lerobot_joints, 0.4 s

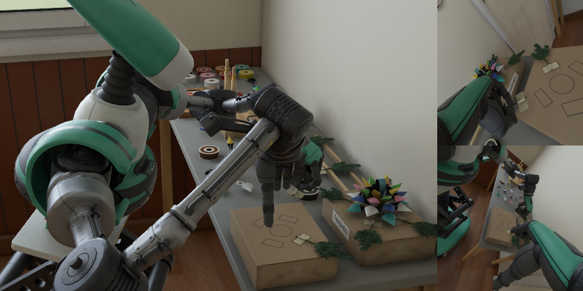R joints 93 71 -44 110 127 -98 -40, 406 -236 270, 0 0 -100, -2 100 0, 96, tips 15 -12 123, 21 106 124, 4 106 125, -13 107 122, -28 104 102. L joints 65 52 -45 133 54 -87 42, 469 113 104, 0 0 -100, -92 38 0, 0, tips 18 -38 106, 20 -52 108, 7 -44 65, -10 -42 58, -22 -41 53. Torso joints 151. Base. Camera 425 -1121 774, -11 90 -42, 99 12 0
{"right_j1.pos": 93.0, "right_j2.pos": 70.9, "right_j3.pos": -43.8, "right_j4.pos": 109.5, "right_j5.pos": 127.4, "right_j6.pos": -97.9, "right_j7.pos": -40.4, "right_grip.pos": 100, "right_thumb_x.pos": 14.9, "right_thumb_y.pos": -12.1, "right_thumb_z.pos": 123.1, "right_index_x.pos": 21.1, "right_index_y.pos": 105.7, "right_index_z.pos": 124.2, "right_middle_x.pos": 4.0, "right_middle_y.pos": 106.3, "right_middle_z.pos": 125.3, "right_ring_x.pos": -12.5, "right_ring_y.pos": 106.7, "right_ring_z.pos": 121.6, "right_little_x.pos": -28.1, "right_little_y.pos": 104.4, "right_little_z.pos": 102.2, "left_j1.pos": 65.3, "left_j2.pos": 52.4, "left_j3.pos": -45.0, "left_j4.pos": 133.2, "left_j5.pos": 54.4, "left_j6.pos": -87.2, "left_j7.pos": 42.1, "left_grip.pos": 0, "left_thumb_x.pos": 17.7, "left_thumb_y.pos": -37.5, "left_thumb_z.pos": 106.3, "left_index_x.pos": 19.5, "left_index_y.pos": -51.8, "left_index_z.pos": 108.0, "left_middle_x.pos": 6.5, "left_middle_y.pos": -44.3, "left_middle_z.pos": 65.0, "left_ring_x.pos": -10.4, "left_ring_y.pos": -41.9, "left_ring_z.pos": 58.0, "left_little_x.pos": -22.0, "left_little_y.pos": -41.1, "left_little_z.pos": 52.9, "t1.pos": 150.6, "forward.pos": 0.0, "left.pos": 0.0, "turn_left.pos": 0.0}

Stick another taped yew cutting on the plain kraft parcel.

{"right_j1.pos": 93.0, "right_j2.pos": 70.9, "right_j3.pos": -43.8, "right_j4.pos": 109.5, "right_j5.pos": 127.4, "right_j6.pos": -97.8, "right_j7.pos": -40.4, "right_grip.pos": 100, "right_thumb_x.pos": 14.9, "right_thumb_y.pos": -12.0, "right_thumb_z.pos": 123.1, "right_index_x.pos": 21.1, "right_index_y.pos": 105.6, "right_index_z.pos": 124.3, "right_middle_x.pos": 3.9, "right_middle_y.pos": 106.3, "right_middle_z.pos": 125.3, "right_ring_x.pos": -12.6, "right_ring_y.pos": 106.7, "right_ring_z.pos": 121.6, "right_little_x.pos": -28.2, "right_little_y.pos": 104.3, "right_little_z.pos": 102.2, "left_j1.pos": 64.4, "left_j2.pos": 46.9, "left_j3.pos": -52.8, "left_j4.pos": 135.6, "left_j5.pos": 42.9, "left_j6.pos": -91.9, "left_j7.pos": 53.9, "left_grip.pos": 0, "left_thumb_x.pos": 18.4, "left_thumb_y.pos": -41.5, "left_thumb_z.pos": 104.2, "left_index_x.pos": 20.1, "left_index_y.pos": -48.0, "left_index_z.pos": 105.9, "left_middle_x.pos": 6.5, "left_middle_y.pos": -44.3, "left_middle_z.pos": 64.8, "left_ring_x.pos": -10.3, "left_ring_y.pos": -42.8, "left_ring_z.pos": 57.8, "left_little_x.pos": -21.7, "left_little_y.pos": -41.0, "left_little_z.pos": 52.8, "t1.pos": 150.8, "forward.pos": 0.0, "left.pos": 0.0, "turn_left.pos": 0.0}
